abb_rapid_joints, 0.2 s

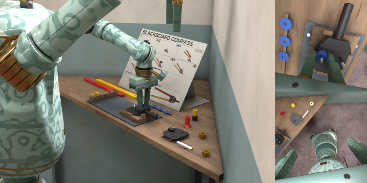R joints 140 17 -105 76 -94 124 -161, 472 -86 444, 0 0 -100, -10 -100 0, 110. L joints 89 56 -102 103 106 -87 14, 464 296 52, 0 0 -100, -87 -49 0, 25. Torso joints 327. Base. Camera 169 -1223 662, 17 93 -34, 98 -17 0
T_ROB_R: MoveAbsJ [139.8,17.2,-104.9,75.6,-93.7,123.7,-161.3], vmax, fine, tool0;
T_ROB_R: g_MoveTo 110.0;
T_ROB_L: MoveAbsJ [89.0,55.6,-102.1,102.8,106.0,-86.6,13.9], vmax, fine, tool0;
T_ROB_L: g_MoveTo 24.7;
Set_torso [327.0];
Set_base [0.0,0.0,0.0];

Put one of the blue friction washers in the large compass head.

T_ROB_L: MoveAbsJ [88.2,55.5,-102.1,102.5,105.1,-85.8,13.6], vmax, fine, tool0;
T_ROB_L: g_MoveTo 17.4;
Set_base [-0.1,-0.2,0.0];
